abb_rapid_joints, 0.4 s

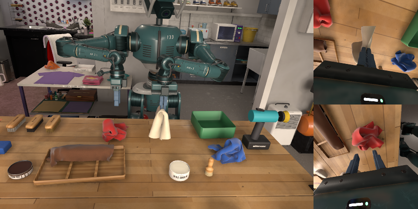R joints 87 54 -91 123 77 -85 -20, 409 -197 164, 18 0 -98, -98 0 -18, 40. L joints 76 14 -73 88 73 -102 72, 477 18 174, 5 1 -100, -4 100 0, 3. Torso joints 496. Base. Camera 1352 -60 604, -90 5 -43, 3 100 6
T_ROB_R: MoveAbsJ [86.6,54.5,-90.5,123.5,77.0,-84.9,-20.3], vmax, fine, tool0;
T_ROB_R: g_MoveTo 40.1;
T_ROB_L: MoveAbsJ [75.9,14.2,-73.1,87.8,72.6,-101.9,71.6], vmax, fine, tool0;
T_ROB_L: g_MoveTo 3.0;
Set_torso [495.9];
Set_base [0.0,0.0,0.0];

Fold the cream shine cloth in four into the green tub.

T_ROB_R: MoveAbsJ [86.5,54.5,-90.6,123.5,76.8,-84.8,-20.2], vmax, fine, tool0;
T_ROB_L: MoveAbsJ [81.4,23.1,-76.4,98.8,80.8,-100.9,77.1], vmax, fine, tool0;
T_ROB_L: g_MoveTo 4.0;
Set_torso [496.9];
Set_base [0.0,-0.2,0.0];
